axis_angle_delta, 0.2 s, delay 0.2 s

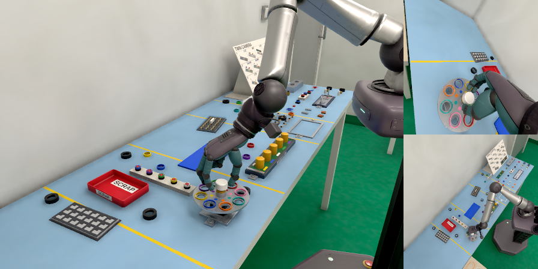R 504 293 91, 0 -1 -100, 93 36 -1, 36, tips 15 22 124, 24 72 125, 6 73 125, -10 40 66, -22 39 59. Base. Camera 420 962 517, 18 -90 -41, -98 -19 0

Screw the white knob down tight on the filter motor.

position: -0.1 -0.2 -0.1; rotation: 0.01 0.01 1.00 37.0; gripper: 3.6; thumb: 0.0 0.0 0.0; index: 0.0 0.0 0.0; middle: 0.0 0.1 0.0; little: 0.0 0.0 0.0
